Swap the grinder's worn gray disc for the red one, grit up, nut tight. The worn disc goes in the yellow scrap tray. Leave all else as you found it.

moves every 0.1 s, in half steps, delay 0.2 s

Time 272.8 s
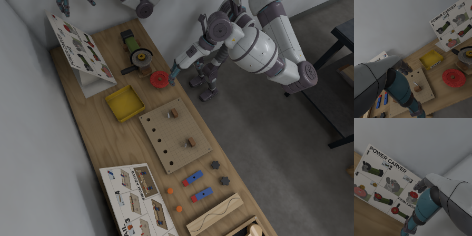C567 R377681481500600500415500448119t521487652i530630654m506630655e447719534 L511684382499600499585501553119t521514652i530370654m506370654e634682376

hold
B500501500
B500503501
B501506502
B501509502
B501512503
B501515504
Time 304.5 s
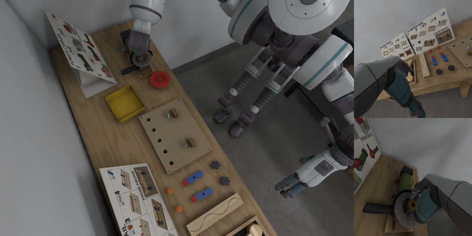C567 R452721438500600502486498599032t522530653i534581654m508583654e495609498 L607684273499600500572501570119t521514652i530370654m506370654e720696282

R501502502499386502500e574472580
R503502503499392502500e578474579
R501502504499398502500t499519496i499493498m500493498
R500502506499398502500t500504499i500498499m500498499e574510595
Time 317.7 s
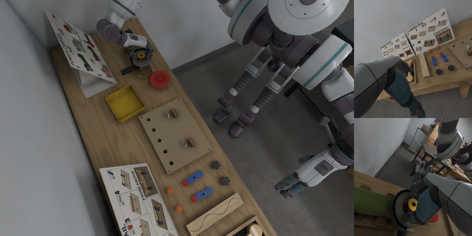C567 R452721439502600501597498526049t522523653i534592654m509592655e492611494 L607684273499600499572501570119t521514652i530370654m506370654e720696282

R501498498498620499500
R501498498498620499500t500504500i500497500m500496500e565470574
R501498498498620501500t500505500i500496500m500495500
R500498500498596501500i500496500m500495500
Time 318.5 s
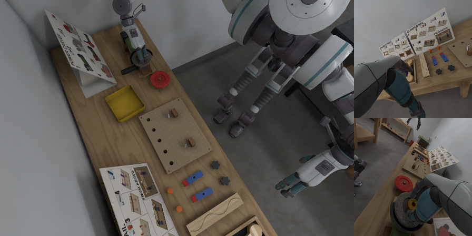C567 R453721439501600499535499406039t522528653i534588654m509587655e510602516 L607684274499600499572501570119t521514652i530370654m506370654e720696282

Rt500501500i500501500m500498499
R500498500500494500500t501511498i499495499m500492498
R500500500500454500500t501521495i499491498m499489497
R500500500500410500500t501521495i499490498m499489497e441540465
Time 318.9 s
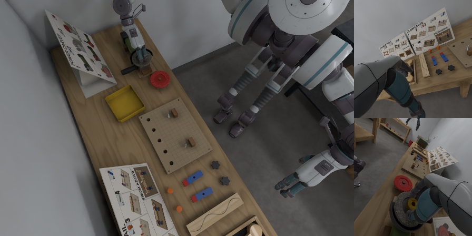C567 R452721439501600498534497406037t522529653i534585655m509586655e511603517 L607684273500600499572501570119t521514652i530370654m506370654e720696282

R498500499500386500500t501521494m500489496
R499500498502382501500t502524493i499489497m500488495
R501500498502382501500t502526492i498488496m500486494
R500498500502382499500t502527491i498487496e455506413
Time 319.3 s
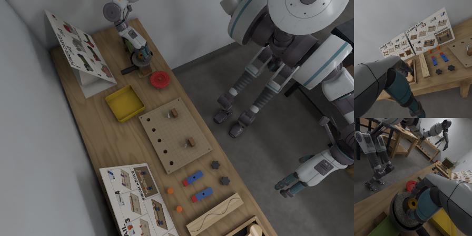C567 R452721439501600498576498435032t522532653i534584654m509584655e501609512 L607684274500600499572501570119t521514652i530370654m506370654e720696282

R500498500502382499500t502527492
R500498500504382501500
R502498501502382501500
R502498501502382501500
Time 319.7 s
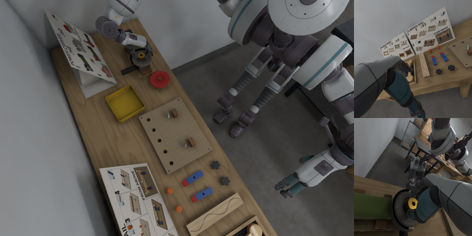C567 R452721438503600499597498523032t521532653i533584654m509584654e492612497 L607685273500600499572501570119t521514652i530370654m506370654e720696282

R501498502502382501500e511472474
R501498502501382502500
R501498502501382502500
R501498504499382502500
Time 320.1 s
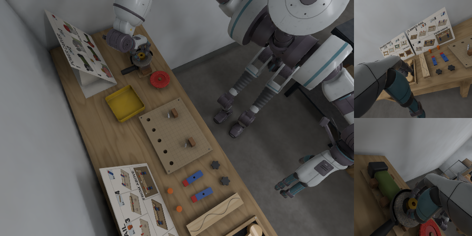C567 R452721438502600501547498588032t521532653i533583654m509584654e492609489 L607684273500600499572501570119t521514652i530370654m506370654e720696282

R499498504499384502500
R499500504499384502500
R499500504499384502500e544502597
R501500504498386501500e554510608
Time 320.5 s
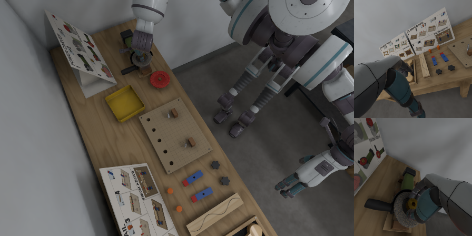C567 R452721438500600502466498594032t521531653i533583654m509583654e497605497 L607684273499600500572501570119t521514652i530370654m506370654e720696282

R499500504498392501500e569486591
R499500504498396501500e575488589
R499500504498396501500
R501502502498394501500e576512595
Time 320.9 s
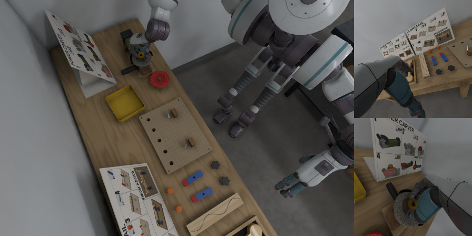C567 R452721438499600502409498542032t522531653i534583654m509583654e507605515 L607684274499600500572501570119t521514652i530370654m506370654e720696283

R501498504496412501500
R499492504496452501500e538506542
R499490502e517514529
R500494500e506510516
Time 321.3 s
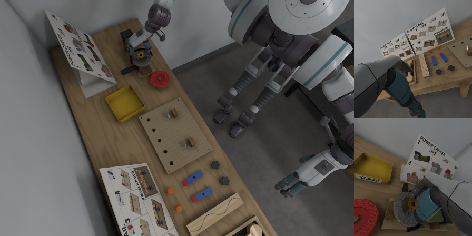C567 R452721438498600501402498482032t523531653i534583654m509583654e521604531 L607684274499600499572501570119t521514652i530370654m506370654e720696282

Re501504504
hold
hold
R500492500 L483502516499506502500t500497501i500503501m500503500e501484498
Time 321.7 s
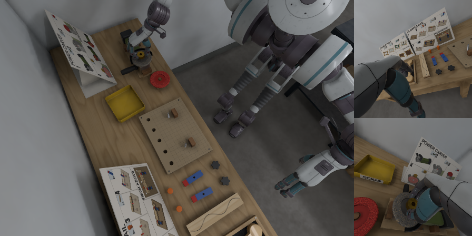C567 R452720439497600500403497476032t522531653i534583654m509583654e523606535 L607684274499600499572501570119t521514652i530370654m506370654e720696282

R500482500 L465504536501514504500t500494501i500506501m500507500e489486493
R500474500 L450504553502520509500t500491501i500509501m500510500
R500472500 L440506562501522511500t500490500i500510500m500511500
R498460499 L431508570501524511500t500490500i500510500m500511500
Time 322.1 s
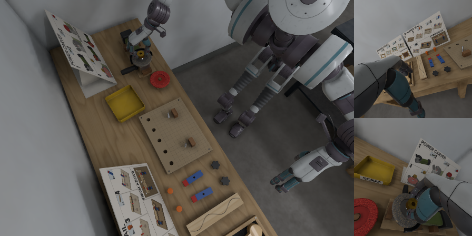C567 R452717439497600499403497476032t522531653i534583654m509583654e524605534 L602685278498600500576502565114t522509653i530376655m506375654e719694282

R493452502 L425508577503528511500t500489500i500510500m500511500
R478454513t501529491i499489497m499488496 L422508580503530511500t500489500i500510500m500511500
R460464526 L422508580503530511500t500489500i500511500m500511500
R438482539 L422510582503528511500t500489500i500511500m500511500
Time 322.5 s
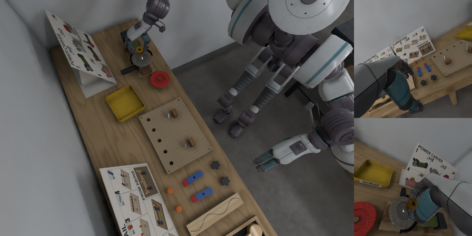C567 R452710439497600499403497476032t522531653i534583654m509583654e529600533 L590686291492600501585507553091t522498653i530387655m506387654e705702277

R422496551 L420510582503528513500t500489500i500511500m500511500
R413502555 L420508580503530513500t500491500i500504500m500505500
R408502558500500500500 L422508580503530513500t500498500i500504500m500504500
R410500556 L422510580503530511500t500498500
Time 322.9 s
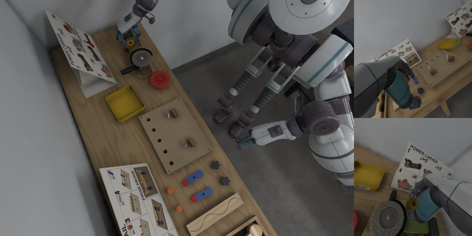C567 R438706447498600499403498476032t521532653i534583654m508584654e530599534 L571688309483598505594514532060t522483653i530402655m506402655e685710273

R413500555 L422510580503530511500t500497500i500505500m500503500
R420498549 L422510580503528513500t499500500i500501500m500501500
R433500542 L422508580503528513500t500499500
R447500533 L423508578503528513500
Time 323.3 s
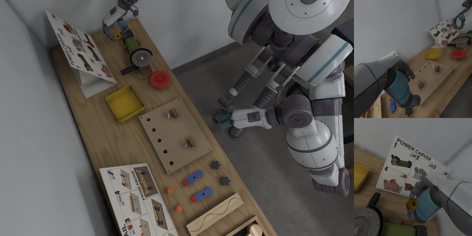C567 R420706458498600499403498476032t521532653i534583654m508584654e525604535 L555690326478597511597521512053t522479653i530406655m506405654e665718273

R462500525 L423508578503530513500
R480500513 L423510578503530513500
R493498504 L423510578503530511500
L423510577503528513500
